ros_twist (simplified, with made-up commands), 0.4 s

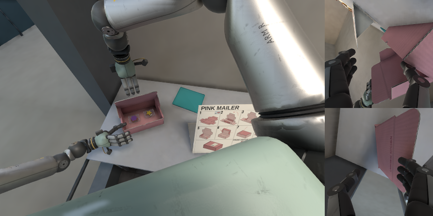R 586 2 290, 10 0 -100, -99 -5 -10, 89, tips 0 -54 145, 23 53 146, 0 53 147, -23 53 147. L 431 88 119, 16 -98 -6, 85 17 -50, 108, tips 0 63 145, 23 -62 147, 0 -62 147, -23 -63 147. Base. Head -17 56. Camera 123 -18 733, 53 -17 -83, -30 -96 0

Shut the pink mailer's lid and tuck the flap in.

right_twist: {linear: {x: 0.007, y: 0.000, z: -0.021}, angular: {x: 0.00, y: 0.01, z: 0.00}}
right_gripper: {position: 0.090}
right_thumb: {thumb_x: 0.000, thumb_y: 0.000, thumb_z: 0.000}
right_index: {index_x: 0.000, index_y: 0.000, index_z: 0.000}
right_middle: {middle_x: 0.000, middle_y: 0.000, middle_z: 0.000}
right_ring: {ring_x: 0.000, ring_y: 0.000, ring_z: 0.000}
left_twist: {linear: {x: 0.000, y: 0.000, z: -0.008}, angular: {x: 0.00, y: 0.00, z: 0.00}}
left_gripper: {position: 0.110}
left_thumb: {thumb_x: 0.000, thumb_y: 0.004, thumb_z: -0.002}
left_index: {index_x: 0.000, index_y: 0.000, index_z: 0.000}
left_middle: {middle_x: 0.000, middle_y: 0.000, middle_z: 0.000}
left_ring: {ring_x: 0.000, ring_y: 0.000, ring_z: 0.000}
cmd_vel: {linear: {x: 0.000, y: 0.000}, angular: {z: 0.000}}
head: {pan: 0.00, tilt: 0.00}
